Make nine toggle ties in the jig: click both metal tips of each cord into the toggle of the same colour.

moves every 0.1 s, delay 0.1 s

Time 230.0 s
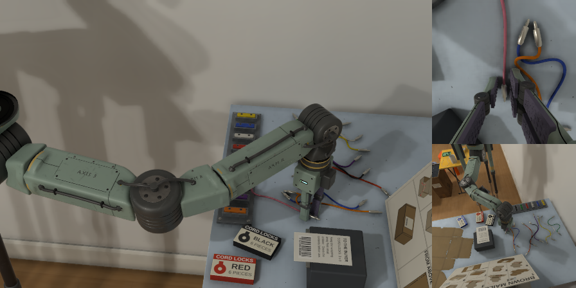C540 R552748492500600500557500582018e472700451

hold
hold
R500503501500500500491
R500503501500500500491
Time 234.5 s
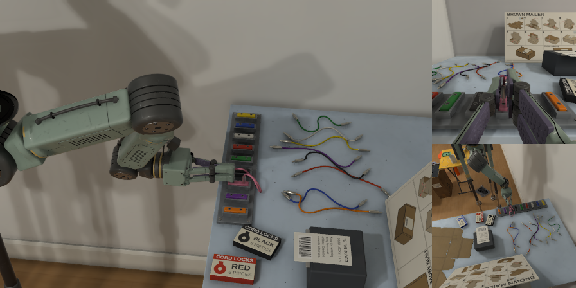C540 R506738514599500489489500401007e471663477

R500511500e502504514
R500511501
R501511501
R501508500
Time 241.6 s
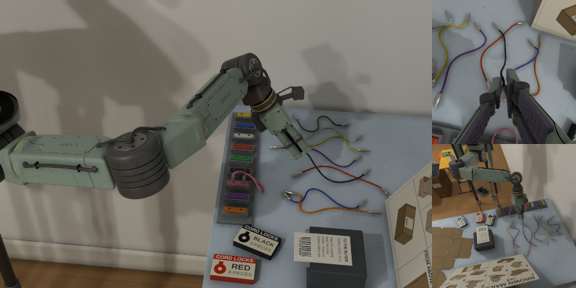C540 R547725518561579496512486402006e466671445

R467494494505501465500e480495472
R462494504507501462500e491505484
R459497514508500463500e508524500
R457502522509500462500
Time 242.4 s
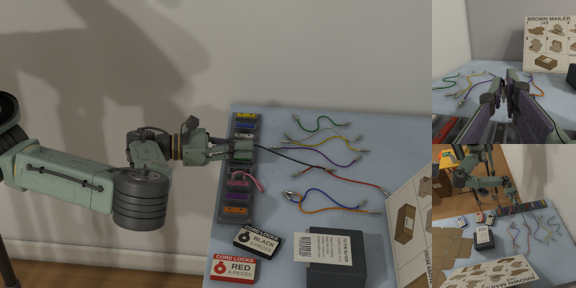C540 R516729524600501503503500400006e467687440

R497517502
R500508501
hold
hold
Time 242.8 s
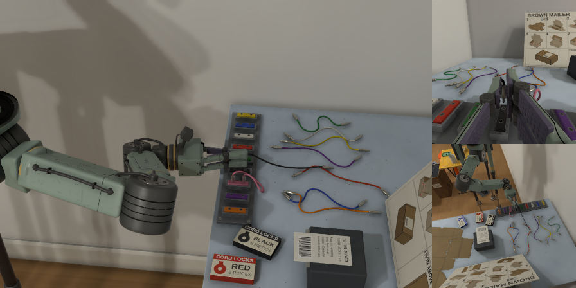C540 R514735524600500503503500400006e469694444

hold
hold
hold
hold
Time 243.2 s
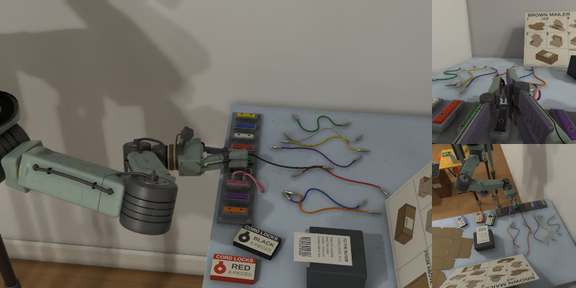C540 R514735524600500503503500400006e469694444

hold
hold
hold
R501504500
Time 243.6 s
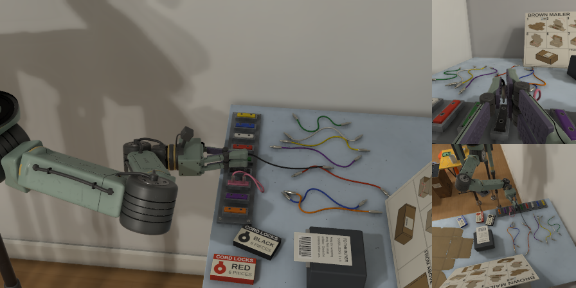C540 R514735524600500503503500400006e469694444

R501507499
R501509500
R500508500
R500509500
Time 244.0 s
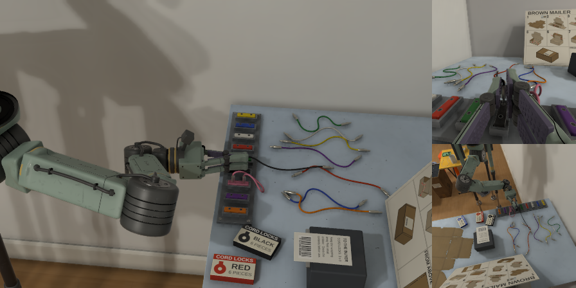C540 R514738524600500503503500400006e469695444

R500511500
R500513500
R500513500
R500510500
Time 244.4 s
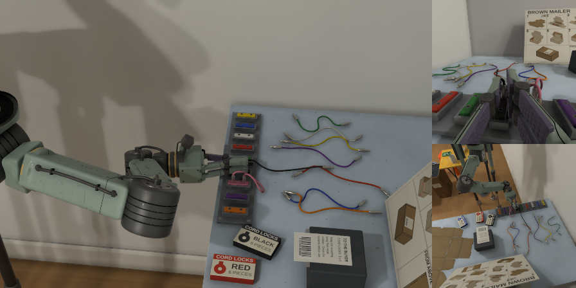C540 R514741524600498503503500400007e470698445

hold
hold
hold
R500504500
R500501500500500503513
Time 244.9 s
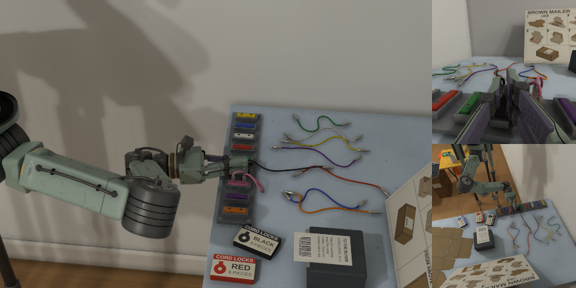C540 R514741524600498503503500400007e470699445

R500500499
hold
hold
hold
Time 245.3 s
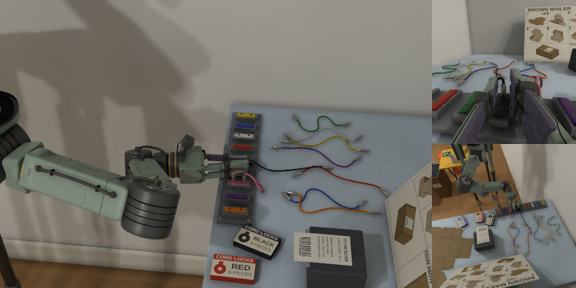C540 R514741524600500503503500400020e470698445

hold
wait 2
R493496500500499503500
R488491500500499507500
R494479498504501517500
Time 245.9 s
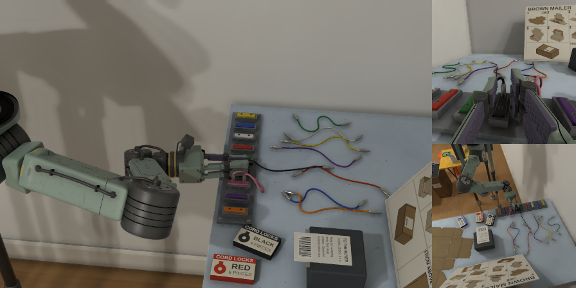C540 R513740524600502504504500400020e469697444

R504470495510503528500
R511472494523508530500
R517480493536515527500
R521490491541522524500e493536490
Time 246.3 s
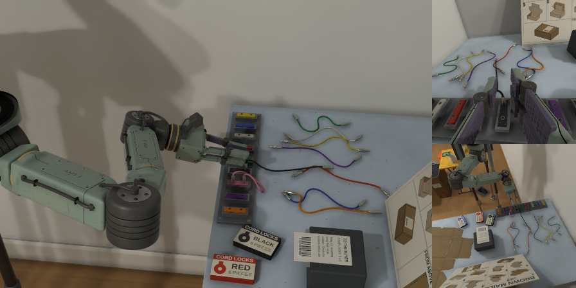C540 R514730523594535502495518402020e463693433

R523494488541526522516e497535499
R522496487538529519500
R522497486536532518500
R522499486534535518500
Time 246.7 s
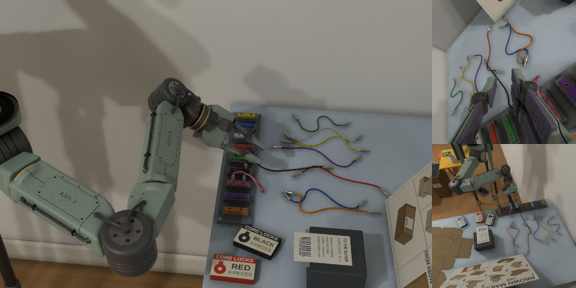C540 R523726518577564500450560437025e461708431

R522500484532538517500e508512517
R521500483528540516500e507486507
R522499482526542516500e507471503
R523499481525544516500e507470504
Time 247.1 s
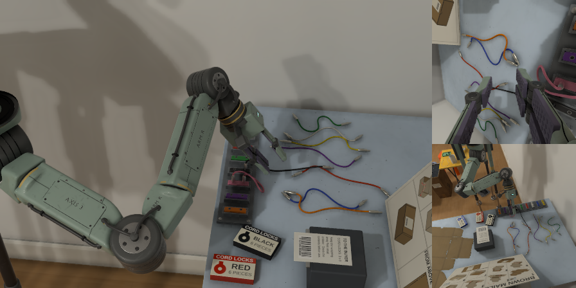C540 R533726511556583498418556506036e464712437

R523500481522544515500e507479508
R524501479519545514500e508479511
R526502477516548515500e509482516
R528503476514549515500e512486523
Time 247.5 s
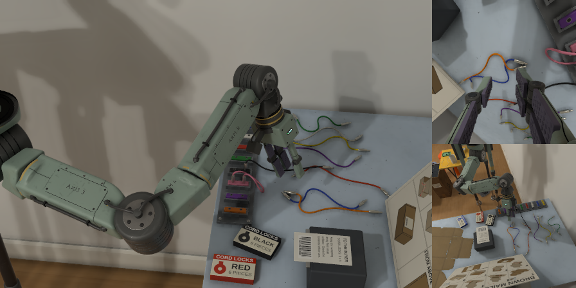C540 R543726503533594498435524572036e467701440

R529504475511549515500
R527507476507542513500
R525507478504533510500
R524508480502527508500
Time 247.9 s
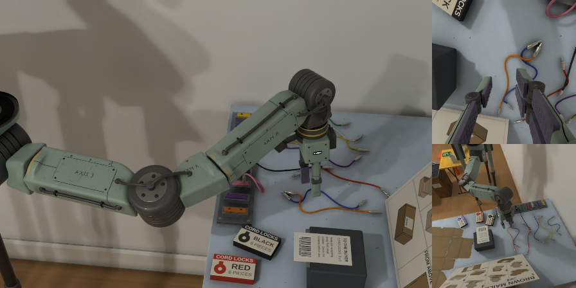C540 R554728493509600500494501600036e473696453

R520508483500518505500
R515507487499509502500
R509504493
R504502497499500500500
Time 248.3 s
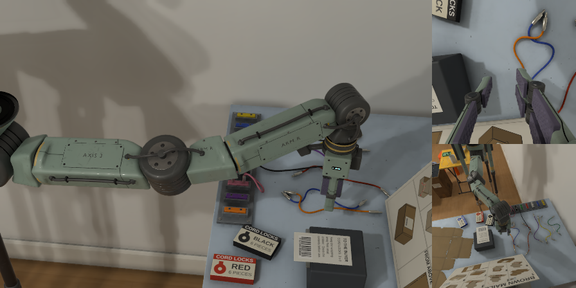C540 R563731486499600501523499597036e477690467

hold
hold
hold
B501504500
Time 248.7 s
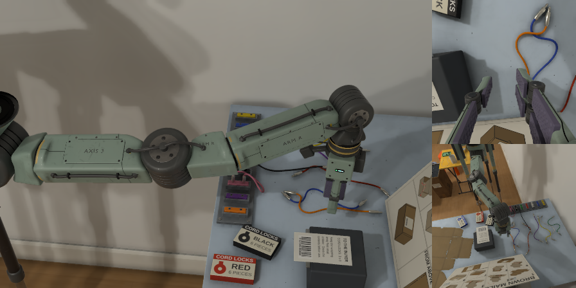C540 R564732485499600500523500597036e477690470

B501510500
B502517500
B504523500
B505529500
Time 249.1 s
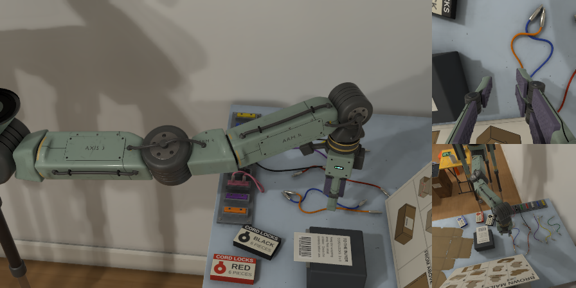C540 R564732489499600500523500597036e477690473

B505534500
B505538500
B506539500
B506540500
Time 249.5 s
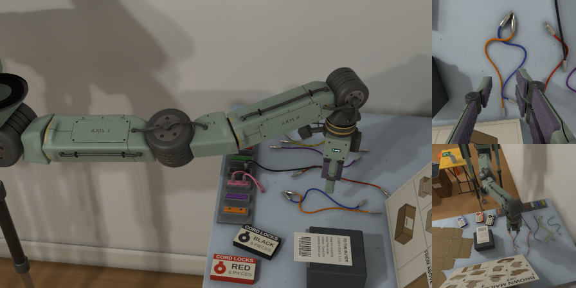C540 R564732503499600500523500597036e478690487

B506540499
B506538499
B505535500
B504530500
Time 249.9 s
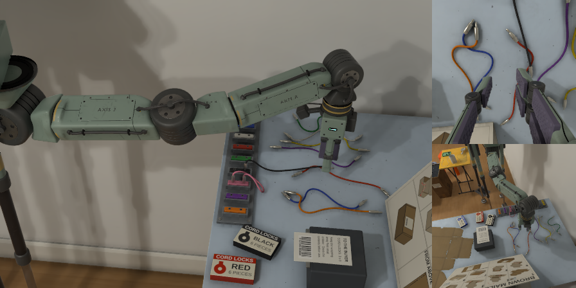C540 R565731520499600500523500597036e479690505

B504526500
B503520500
B502513500
B501507500
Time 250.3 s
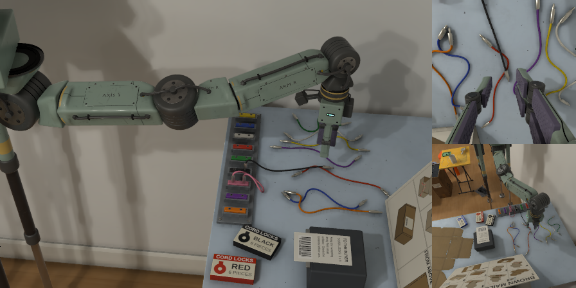C540 R566732532499600500523500597036e479690517

hold
hold
R496519498500486500486
R492537498500475500500
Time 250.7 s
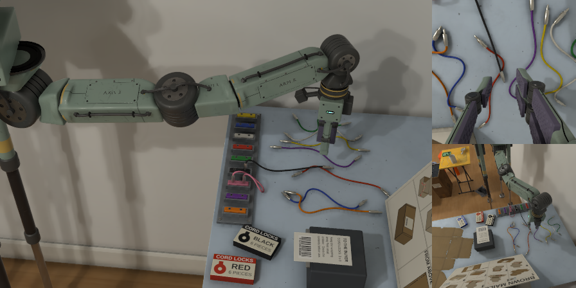C540 R566732533499600500523500597036e479690518

R494541497500481500500
R498530499
R499517500
R500510500500500500500
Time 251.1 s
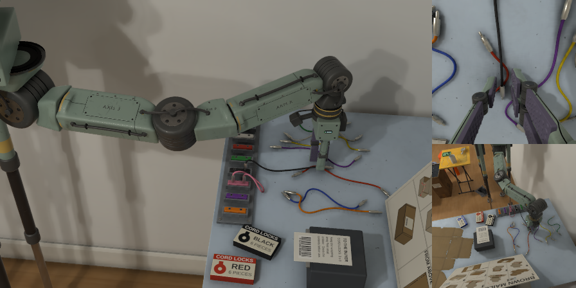C540 R564746533500600500499500600022e478701510

R504503497
R507501496
R506501496500500500497
R503501498500500500497
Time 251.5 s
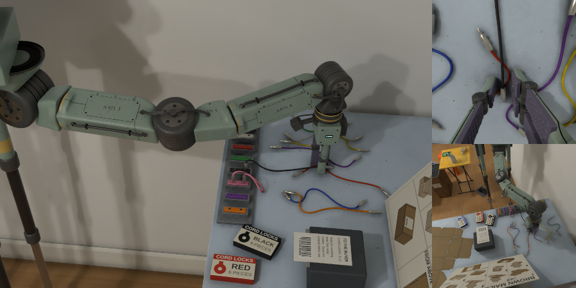C540 R565748532500600500499500600022e478701512

hold
hold
hold
hold
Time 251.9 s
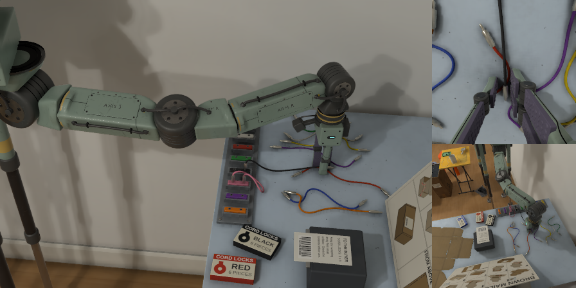C540 R566748531500600500499500600019e478700513

hold
hold
hold
R500502502500503500500
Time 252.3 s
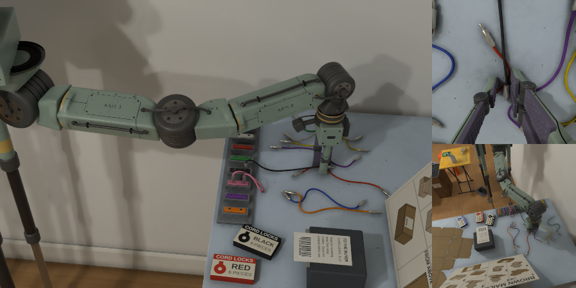C540 R566748531500600500499500600019e478700513

R501502503500506500491
R501502503500505500482
hold
hold
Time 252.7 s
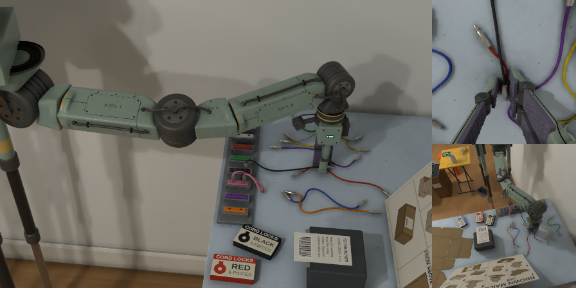C540 R566748532500600500504500600013e478700513

hold
hold
R500501499
hold
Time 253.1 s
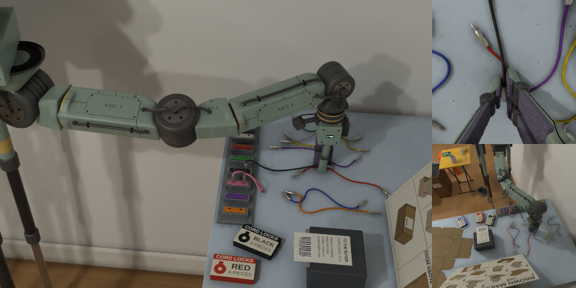C540 R566748532500600500505500600006e478700513

hold
hold
hold
hold
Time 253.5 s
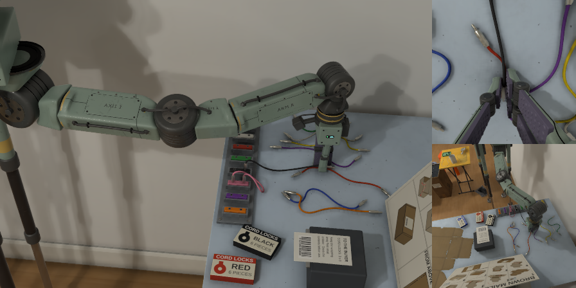C540 R566748532500600500505500600006e478700513

hold
R500501500500500500510
hold
hold
